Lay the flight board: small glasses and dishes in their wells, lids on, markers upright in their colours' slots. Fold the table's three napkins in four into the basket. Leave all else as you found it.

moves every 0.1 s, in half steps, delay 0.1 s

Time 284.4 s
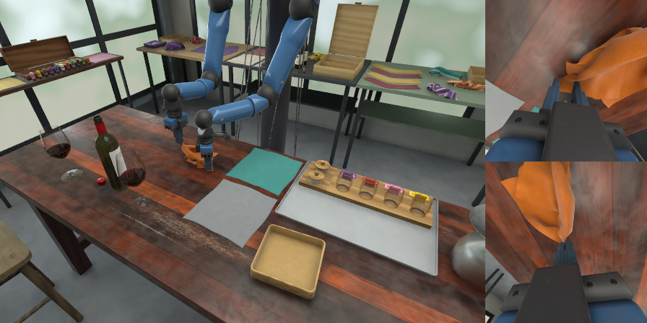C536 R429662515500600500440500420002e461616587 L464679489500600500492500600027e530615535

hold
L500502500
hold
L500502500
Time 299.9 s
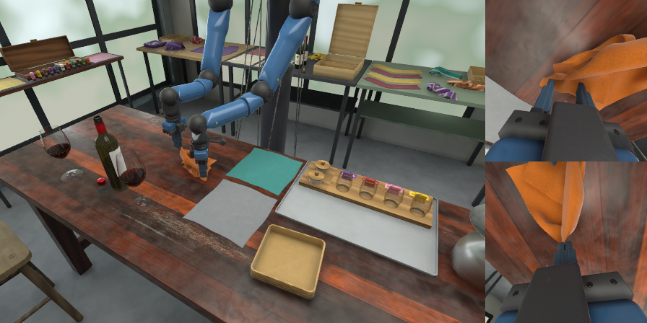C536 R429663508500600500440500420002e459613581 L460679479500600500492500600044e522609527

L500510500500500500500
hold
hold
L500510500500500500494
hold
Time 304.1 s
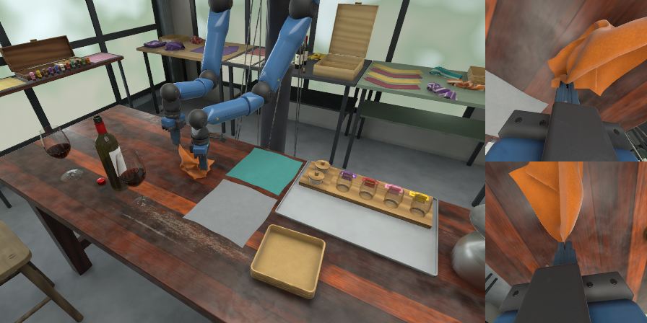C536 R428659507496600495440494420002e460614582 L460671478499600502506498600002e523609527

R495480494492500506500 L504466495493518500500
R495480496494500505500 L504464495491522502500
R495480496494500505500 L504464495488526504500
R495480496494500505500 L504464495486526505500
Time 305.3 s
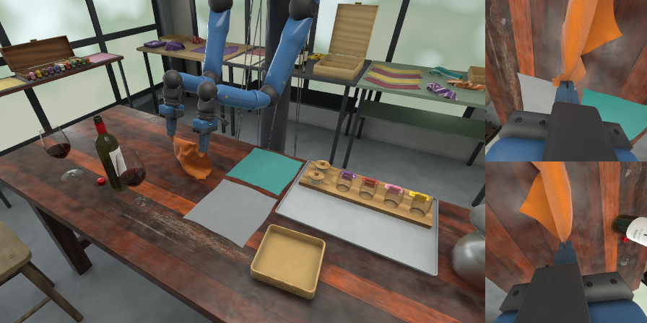C536 R424646503485597480442475422002e462615585 L462647475485597480556525579002e531615533

L502494499498502501500
L500500500
hold
hold
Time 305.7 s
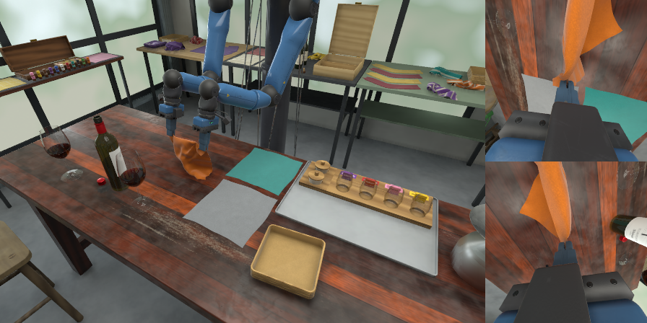C536 R424646503485597480442474422002e462615585 L463646475484597479557526578002e532615533

hold
L500498500
R500490500e500490500 L500490500e500490500
R500474500e500474500 L500474500e500474500
R500458500e500462500 L500458500e499462498
R501448502e499458498 L501450502e499458498
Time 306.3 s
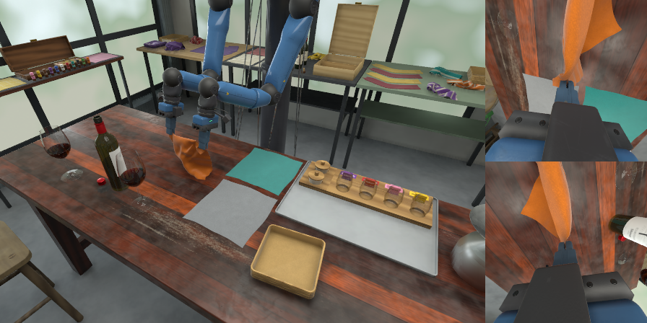C536 R424643503485597480442474422002e462613585 L462643475484597479557526578002e531613533

R501450502e499458498 L501452502e499458498
R500458500e500460500 L500456500e499458498
R500462500e500460500 L500460500e500460500
R500468500e502462503 L500468500e501462502
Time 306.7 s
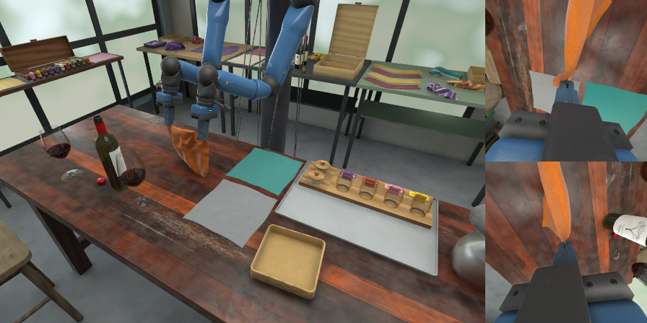C536 R424632503484597479442474422002e461603585 L462633475484597479557526578002e531603533

R500484500e501474504 L500484500e502472503
hold
hold
R500498500
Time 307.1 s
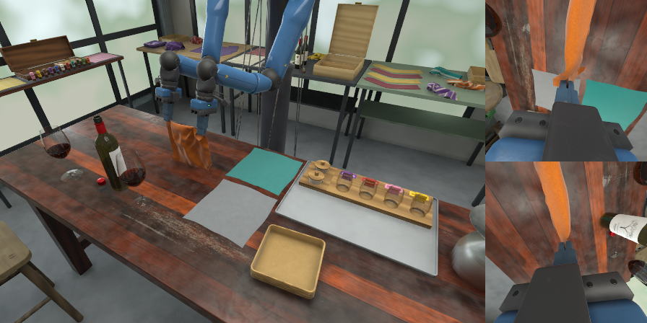C536 R424628503485597480442474422002e462597585 L462629475484597479557526578002e532597533

hold
hold
hold
hold
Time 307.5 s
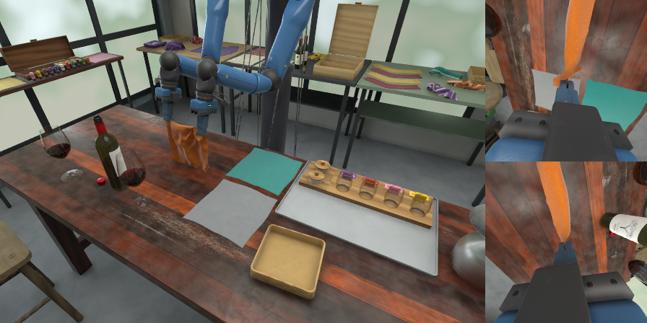C536 R424628503485597480442474422002e462598585 L462629475484597479557526578002e532598533

hold
hold
R497488500498500501500 L500488497498500501500
R494476499497500502500 L501476494497500502500
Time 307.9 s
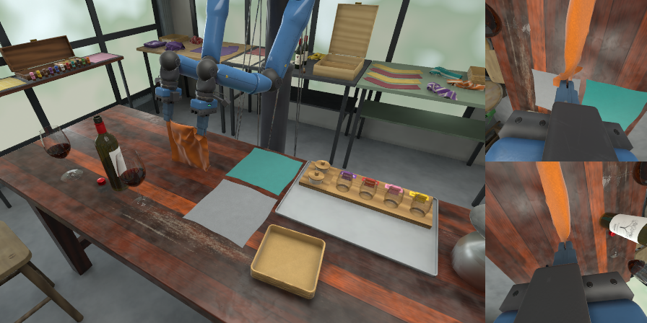C536 R424628503484597480442474422002e462598585 L462629475484597479557526578002e532598533

R494468499495500504500 L501468494495500504500
R494466499495500504500 L502464493495500504500
R492464499495500504500 L501464492495500504500
R492464499495500504500 L500464490495500504500
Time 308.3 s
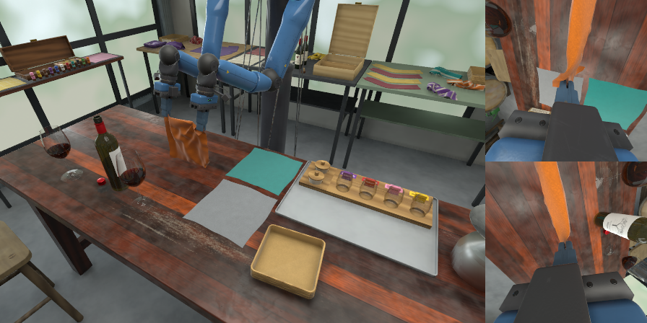C536 R423622503482596476443471423002e461597585 L463623473482595477557530577002e531597533

R493468498495500504500 L500468493495500504500
R494474499495500504500 L501474494497500502500
R497484500 L500484497
L500494500497500500500
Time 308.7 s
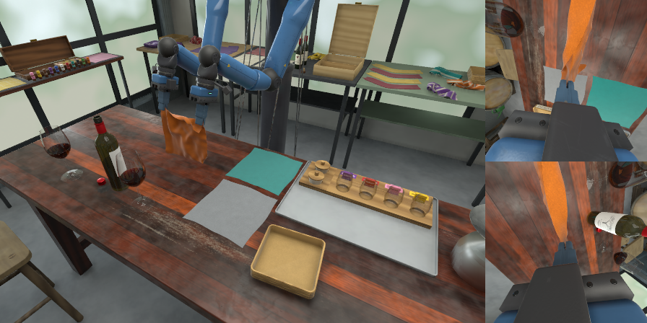C536 R421615502480594473444466425002e460597584 L463616472479594473556534576002e530597532

hold
L500500500500500500500
hold
hold
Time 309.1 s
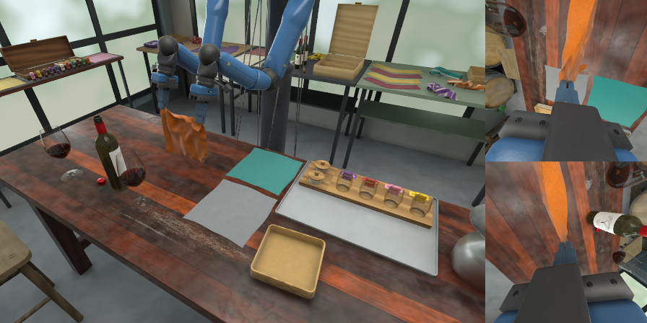C536 R421615502480594473444466425002e460597584 L463615472479594472556534575002e530597532

hold
hold
hold
hold
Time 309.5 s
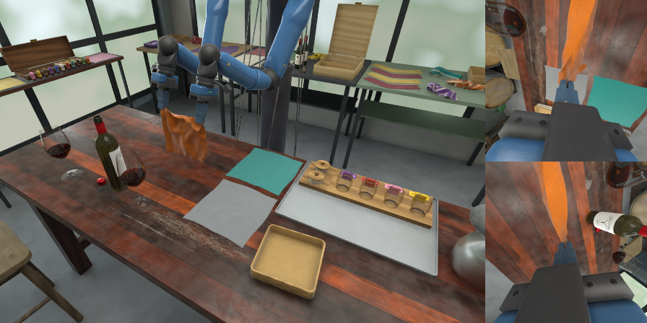C536 R421615502480594473444466425002e460597584 L463615471479594473556534575002e530597532

hold
hold
hold
hold
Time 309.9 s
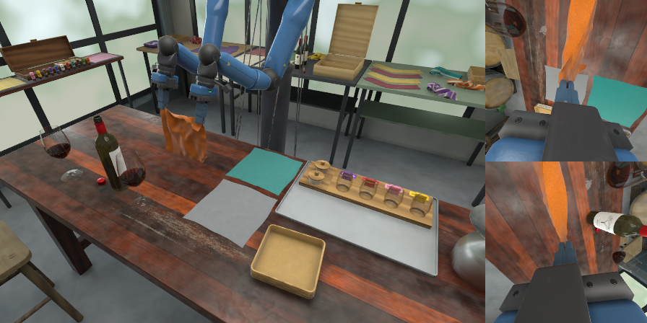C536 R421615502480594473444466425002e460597584 L463615471479594473556534575002e530597532

hold
hold
R501512502 L501512502
R501524502 L502524503
R502534503 L504534505
